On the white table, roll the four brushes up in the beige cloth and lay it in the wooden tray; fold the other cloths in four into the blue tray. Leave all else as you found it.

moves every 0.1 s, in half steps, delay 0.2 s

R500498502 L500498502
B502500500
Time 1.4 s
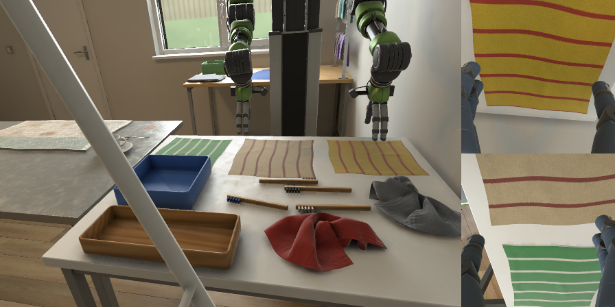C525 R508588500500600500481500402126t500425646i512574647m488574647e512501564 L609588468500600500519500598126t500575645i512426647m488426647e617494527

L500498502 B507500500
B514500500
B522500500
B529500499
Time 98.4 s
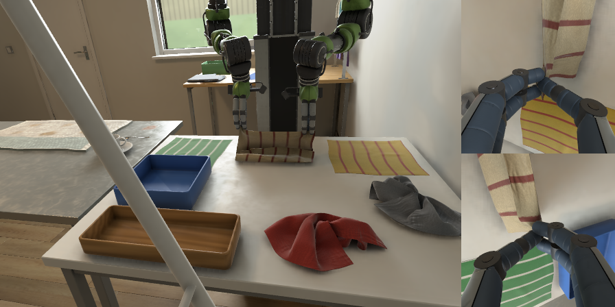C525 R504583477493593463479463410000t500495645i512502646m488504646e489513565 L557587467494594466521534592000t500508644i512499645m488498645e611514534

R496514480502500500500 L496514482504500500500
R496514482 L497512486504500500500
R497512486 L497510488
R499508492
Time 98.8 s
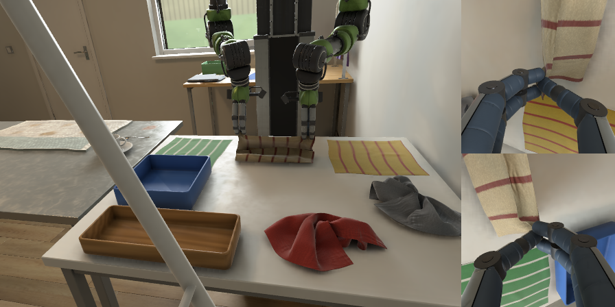C525 R503585473493593465479464409000t500495645i512502646m488504646e490514560 L556590463494595469521532592000t500508644i512499645m488498645e608515530

R500502496500500500500
hold
hold
R500500502
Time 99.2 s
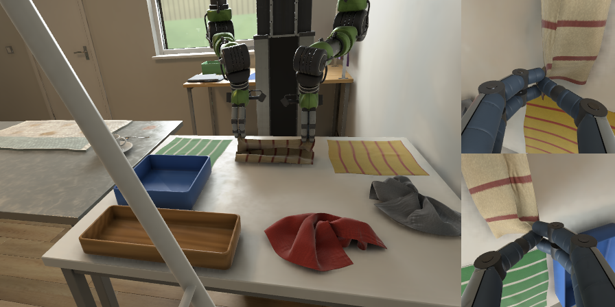C525 R503587471493593465479464409000t500495645i512502646m488504646e490514559 L556591461494595470521531593000t500508644i512499645m488498645e607515529

hold
R498502498502500498500 L500502498502500500500
R499506494504500498500 L498504496504500498500
R497512488506500499500 L499508490506500499500
R496516482510500499500 L497512488508500499500
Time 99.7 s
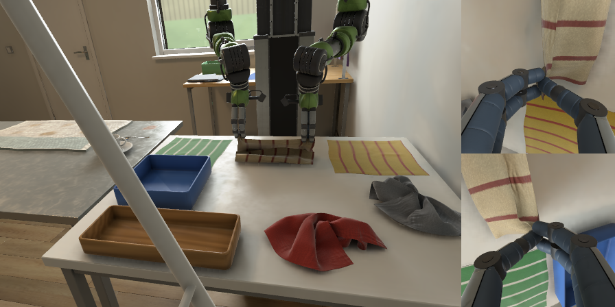C525 R503587471494594465479465409000t500495645i512502646m488504646e491514558 L556591461494595470521530593000t500508644i512499645m488498645e606515529

R494520477512500497500 L498516484510500499500
R494522475512500497500 L496516482510500499500
R494524475512500497500 L498518484512500497500
R496524478514500497500 L498518484512500497500
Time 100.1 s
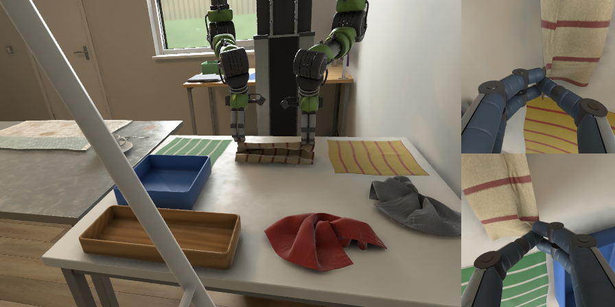C525 R502590467495596471479471407000t500495645i512502646m488504646e492515550 L555593459495597475521526594000t500508644i512498645m488498645e602516524

R496526480516500498500 L498520484514500497500
R498526482516500498500 L497520486514500497500
R497528486516500498500 L497522488514500497500
R497526488516500498500 L499522490514500497500
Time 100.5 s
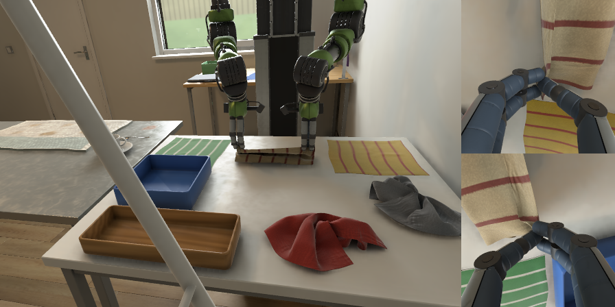C525 R501595463496598479478479405000t500495645i512502646m488504646e493515540 L554597456496598483522518596000t500508644i512498645m488498645e598515517

R497526490516500498500 L499522492514500497500
R499526492516500496500 L499520492514500497500
R499526494516500496500 L499520492514500497500
R499524494516500498500 L499520492514500497500
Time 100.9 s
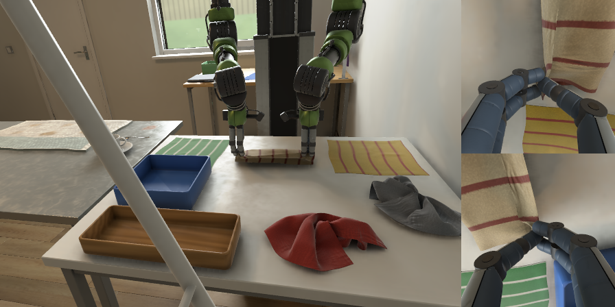C525 R501599461498599489478489403000t500495645i512502646m488504646e493515531 L554601454498600491522509597000t500508644i512498645m488498645e594515510

R499524494516500498500i500481489 L499520494514500497500
R500522496514500497500 L498518496512502497500
R500520498514500497500 L500518498512502497500
R500516498512500497500 L500516498510500497500
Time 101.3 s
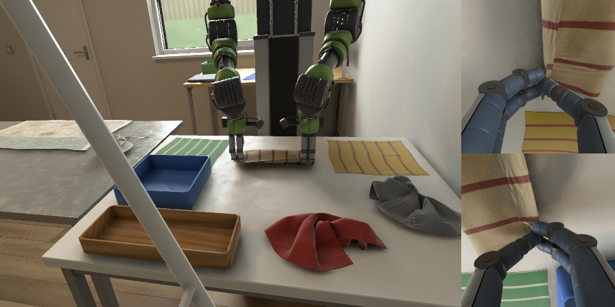C525 R500604460500600499478499402000t500495645i512502646m488504646e494513521 L554605453500600500522500598000t500508644i512498645m488498645e590513503

R500514498510500499500 L500512498510500499500
R500512500508500499500 L500510500508500499500
R500510502506500499500 L502508502506500499500
hold
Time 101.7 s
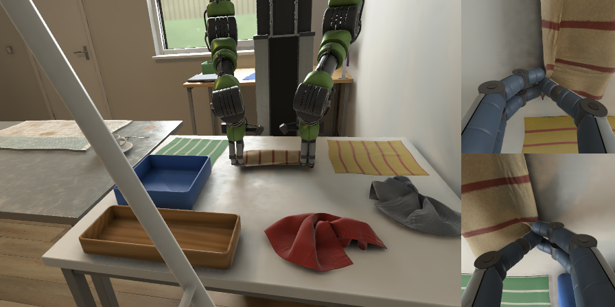C525 R500607460502600507478507403000t500495645i512502646m488504646e494511514 L554607452501600507522493597000t500508644i512498645m488498645e587511497

hold
hold
L500498502
hold
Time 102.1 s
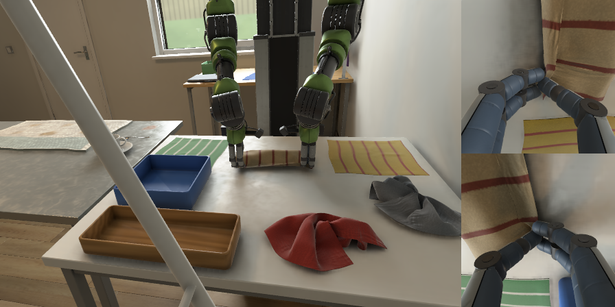C525 R500608460502600509478509403000t500495645i512502646m488504646e494510513 L554608452502600509522491597000t500508644i512498645m488498645e586510496

hold
R500496502 L500496502498500502500
R500492502496500502500 L502494502496500502500
R502488504494500501500 L502490504494500501500
R501486506492500503500 L501488506492500501500
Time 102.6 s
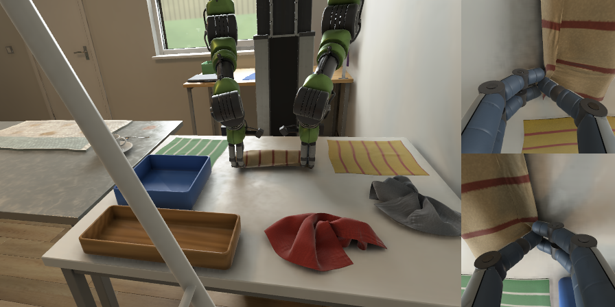C525 R500608460502600509478509403000t500496645i512502646m488504646e494511513 L554608452501600508522492597000t500508644i512498645m488498645e586511497

R501484506492500503500 L501488506492500501500
R502484504490500503500 L501488506490500501500
R501482506490500501500 L501486506490500501500
R501480506488500501500 L501484506488500503500
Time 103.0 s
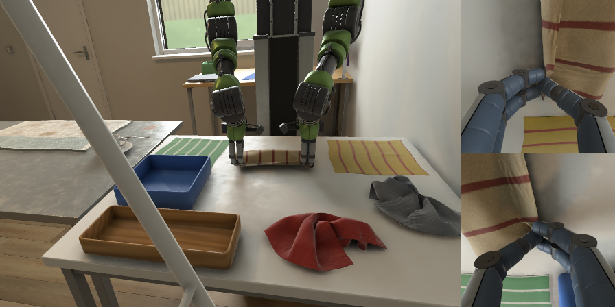C525 R501606460501600504478504403000t500495645i512502646m488504646e494512519 L554606453501600504522496597000t500508644i512498645m488498645e589512501

R501480506488500503500 L501482506488500503500
R501478506488498503500 L501480506488500503500
R501478506486498503500 L501480506488500503500
R501476508486500503500 L501480506488500503500
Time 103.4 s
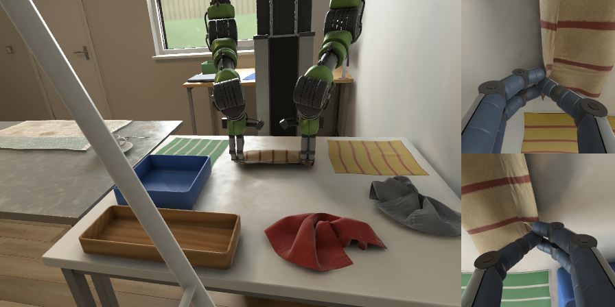C525 R501603461500600497478497403000t500495645i512502646m488504646e494514526 L554604454499600497522503597000t500508644i512498645m488498645e592514507

R501476506486500503500 L501478506486500503500
R501474506486500503500 L501478506486500503500
R501476508486500503500 L501476508486500503500
R501474508486500503500 L501476508486500503500
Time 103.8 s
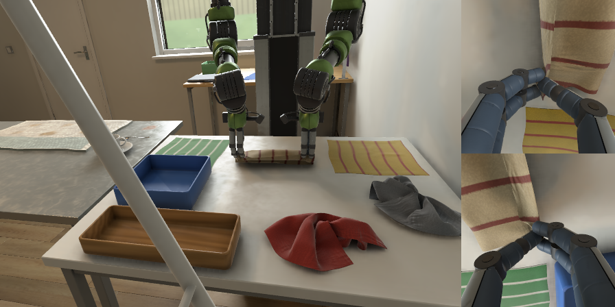C525 R501599461498599489478489403000t500495645i512502646m488504646e493515534 L554600454498599489522511597000t500508644i512498645m488498645e595515513

R501474508486500503500 L501476508486500503500
R501474508486500503500 L501474508486500503500
R501474508486500503500 L501474506488500503500
R501474508488500503500 L501476506488500503500
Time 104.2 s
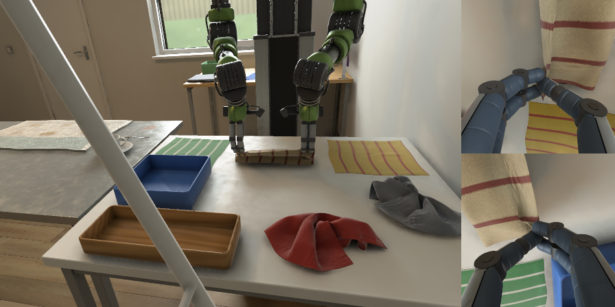C525 R501594462496598481479480404000t500495645i512502646m488504646e493516541 L554596455496598481522519596000t500508644i512498645m488498645e599515519

R501476506488500503500 L502478502490500501500
R500480502488500503500 L500482500490500501500
R498482496490500501500 L499484492
R497484488492500501500 L498484484494500501500
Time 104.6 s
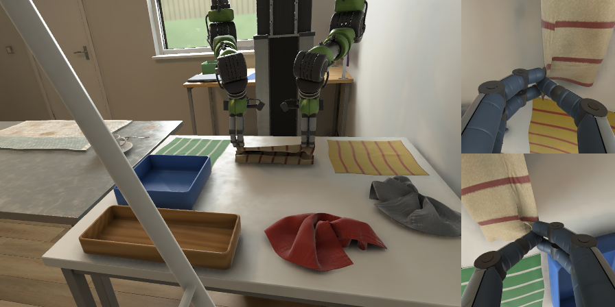C525 R501590463495596473479473406000t500495645i512502646m488504646e493516546 L554592455495597474522526594000t500508644i512499645m488498645e602516523

R496486480494500501500 L496486478
R496488476494500501500 L496488474496500502500
R496490476 L496490476
R498492480496500502500 L498492480
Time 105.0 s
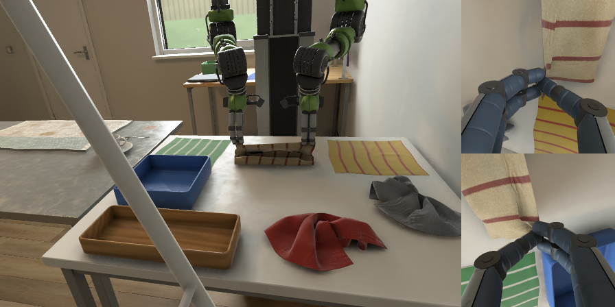C525 R501588460494595469479468407000t500495645i512502646m488504646e493516546 L554590452494596471521529593000t500508644i512499645m488498645e601516522

R497494488 L497494488498500500500
hold
hold
hold
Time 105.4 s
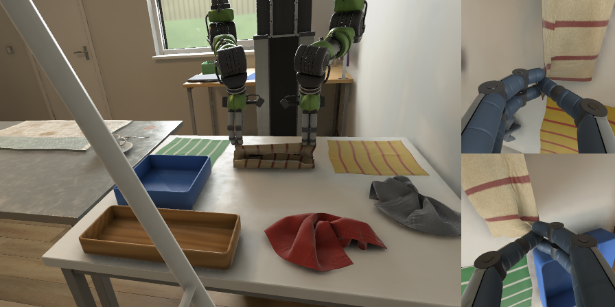C525 R500586457493594467479466408000t500495645i512502646m488504646e493516544 L553589449494595470521530593000t500508644i512499645m488498645e600516520

hold
hold
hold
hold
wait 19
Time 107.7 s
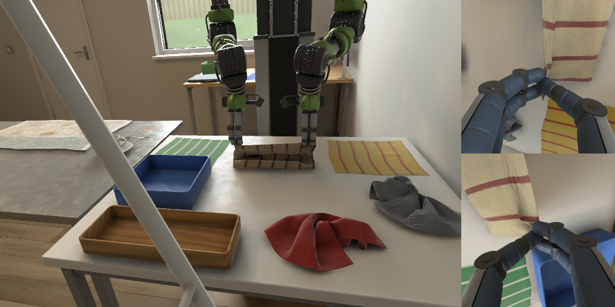C525 R500586457493594467479466408000t500495645i512502646m488504646e493516544 L553588449494595470521531593000t500508644i512499645m488498645e600516520

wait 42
R503496508498500500500 L503496508
R504492516 L504494516498500500500
R506490527 L506492525496500500500
R507490533496500500500 L505490529
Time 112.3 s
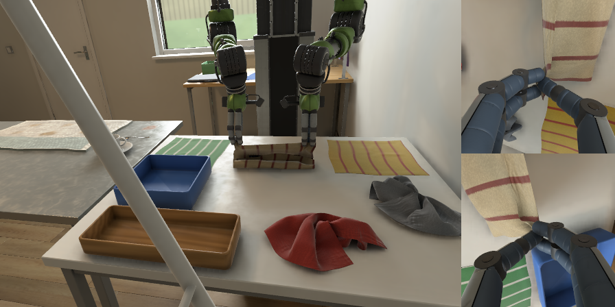C525 R500586457493594466479466408000t500495645i512502646m488504646e493516546 L553588449494595470521531593000t500508644i512499645m488498645e600516521

R507492535 L507492533496500502500
R507492537496500500500 L507492533496500502500
R508494539496500500500 L509494537496500502500
R508496543496500502500 L509494537494500499500
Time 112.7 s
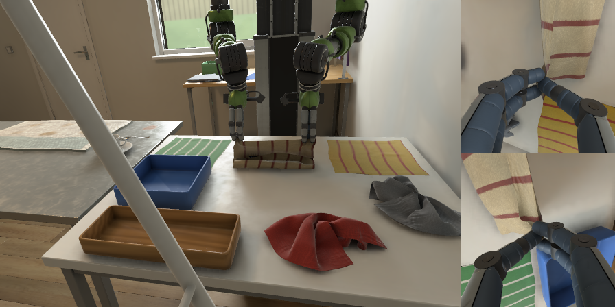C525 R501585462494593465479464409000t500495645i512502646m488504646e492515552 L554587454494594468521533592000t500508644i512499645m488498645e604515526

R510496543494500501500 L508496541494500499500
R510498547 L510496543
R509500549498500500500 L510496545496500502500
R511504549502500498500 L512500547
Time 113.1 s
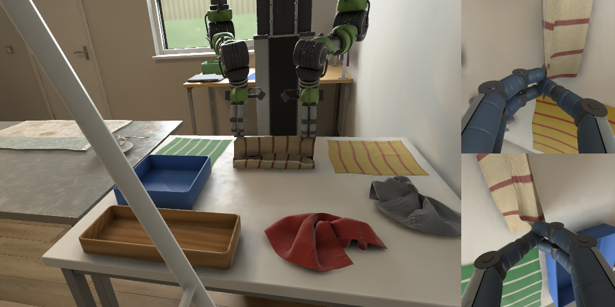C525 R502584469493592462480462410000t500495645i512502646m488504646e490514560 L555586460494593465521536591000t500508644i512499645m488498645e608515531

R511508551504500498500 L510504547
R511512553506500499500 L510508547502500500500
R511516553506500499500 L509512549
R509522553506500499500 L509514549
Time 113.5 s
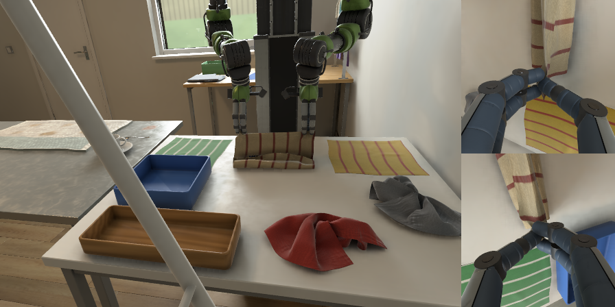C525 R504585477493593463479463410000t500495645i512502646m488504646e488513566 L557586468493593463521537591000t500508644i512499645m488498645e614514536

R509524549506500499500 L511518549502500500500
R509526549506500499500 L510518547
R510526543508500499500 L510522543504500498500
R508526539510500499500 L508522541
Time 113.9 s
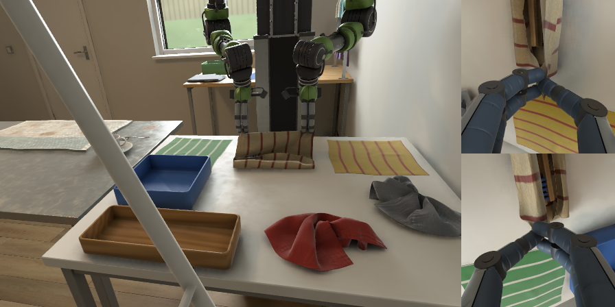C525 R506589486494594467479466408000t500495645i512502646m488504646e486511571 L559589476493593465521536591000t500508644i512499645m488498645e619512540

R509528533512500497500 L509524537504500498500
R507528531514500497500 L509524535504500500500
R506530527516500496500 L507526531506500501500
R506530527516500498500 L507528531506500499500
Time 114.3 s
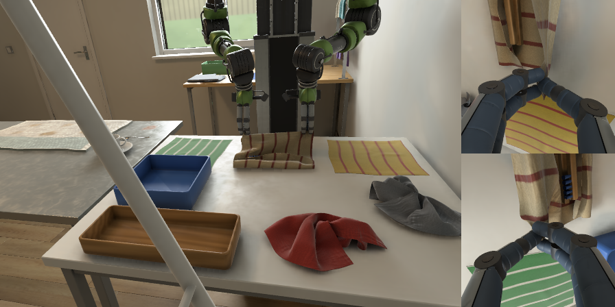C525 R508593493495596473479472406000t500495645i512502646m488504646e485511571 L560593483494594466521534592000t500508644i512499645m488498645e622511541

R506532525516500496500 L506530527506500499500
R504532522516500498500 L506532525506500499500
R502532518514500497500 L504532522506500501500
R502530516514500497500 L504532520506500501500
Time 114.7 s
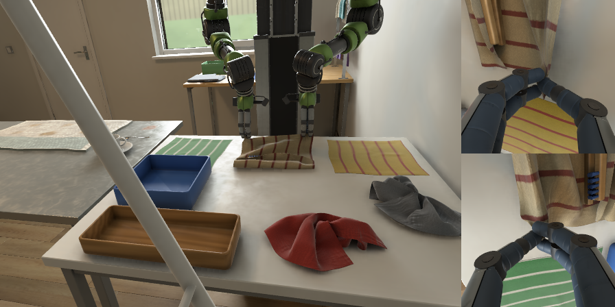C525 R509599498497598482478482404000t500496645i512502646m488504646e486512569 L561598488495595470521531593000t500508644i512499645m488498645e623511540

R503528514512500497500 L504528518
R503526510510500497500 L504528516504500498500
R503526508510500499500 L503524512504500498500
R501522508508500499500 L503522510
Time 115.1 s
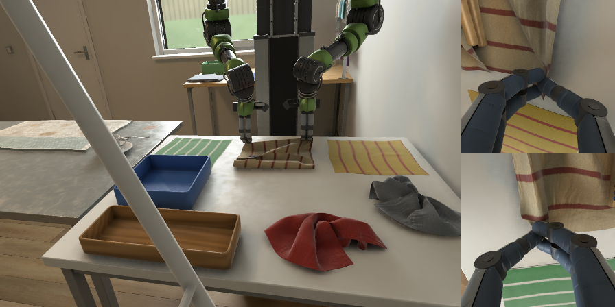C525 R509604500499599490478490403000t500496645i512502646m488504646e488513565 L562603491495596473521528594000t500508644i512499645m488498645e623511540

R501514506 L501514506
hold
hold
hold
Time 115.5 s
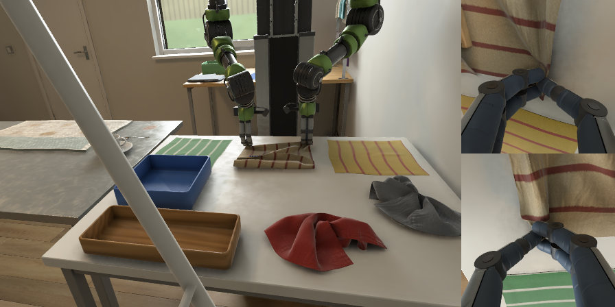C525 R509608502499600494478494403000t500496645i512502646m488504646e488513563 L563607493495597474521526594000t500508644i512499645m488498645e622512539

R500500500t500523486i500482490m500482490
Rt500515491i500490494m500489494 L500500502496500500500
R500500500t500498498i500505498m500503498 L500500502494500501500
Rt500486501i500513500m500513501 L500500502492500501500
Rt500483502i500516501m500515501 L500498502492500503500
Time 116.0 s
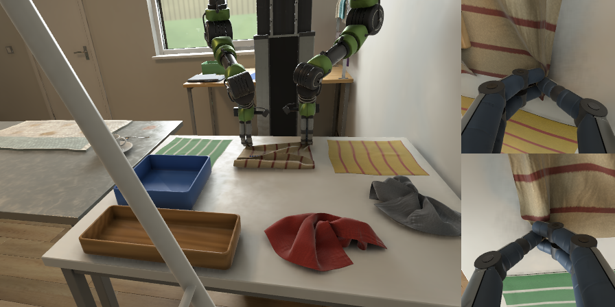C525 R510608502499600494478494403000t500496644i512503646m488505646e488513563 L562607493495596473521527594000t500508644i512499645m488498645e623511539

R500498502t500485502 L502498502490500503500
R500488500t500494500m500505500 L502500502488500503500
R500476498t500499500i500502500 L500500502488500503500
R500466496t500501500 L500500502488500503500
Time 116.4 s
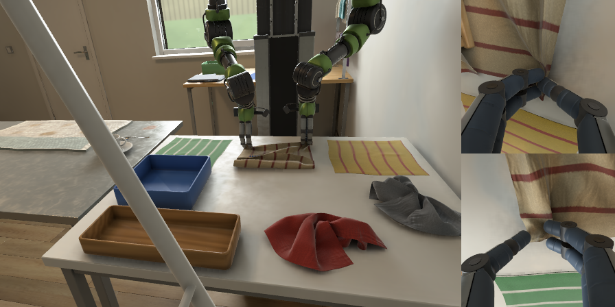C525 R509608502499600494478494403022t500479646i512518647m488519647e488513563 L562607493494595468521532592000t500508644i512499645m488498645e626511539

R501464494 L500500502490500501500
R501470488500498500500 L502500502490502501500
R504476482 L500500500490502501500
R509480473500496502500 L500500502490500503500
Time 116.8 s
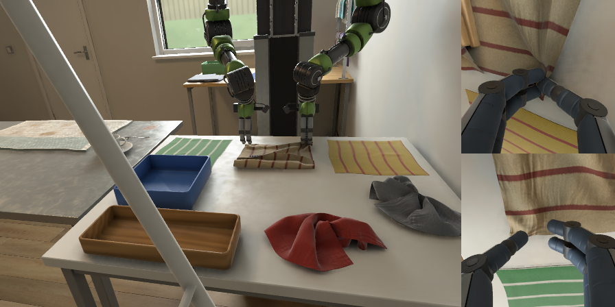C525 R510602501499600494478494403022t500480645i512519647m488519646e488513565 L562607493493592462520539590000t500508644i512499645m488498645e629510539

R516480461498496502500 L500498502490500503500
R523482452498494502500 L500498502492500501500
R527484442 L500500500494500501500
R532488435498494500500 L500500500496500502500
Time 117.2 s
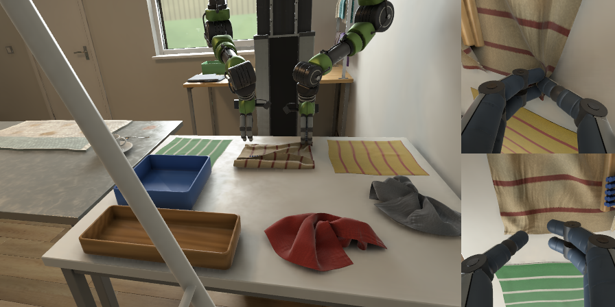C525 R511599496499600494480494402022t500480645i512519647m488519646e488514560 L562607493492590456520544587000t500508644i512499645m488498645e631509538

R537490431
R536492433498494502500
R536494435
R538496437502496500500
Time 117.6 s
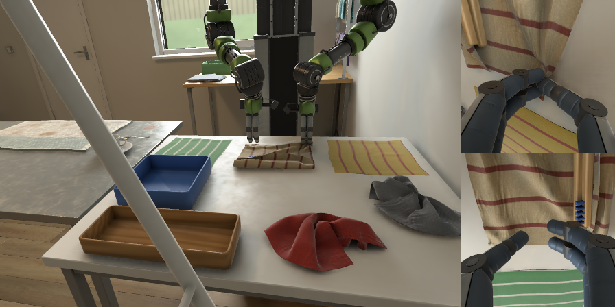C525 R517597485499600493483493402022t500480645i512519647m488519646e491515549 L562607493491588454520547586000t500508644i512499645m488498645e632509538

R540498437504496498500
R542500440506496499500
R542502442508496499500
R537504449508496499500
